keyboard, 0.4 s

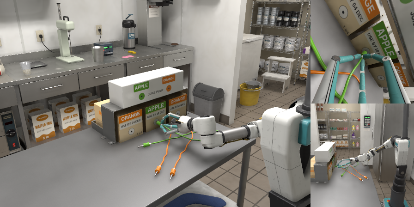R 32 625 1262, -62 35 71, 54 -47 70, 7, tips 0 -10 200, 8 4 199, -9 6 199. Camera 667, 0 37 93, 100 1 0

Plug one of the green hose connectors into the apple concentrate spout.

> a8 r2 w11 j1 x7 thumb 0 12 -4 index -15 -9 -7 middle 14 -9 -6
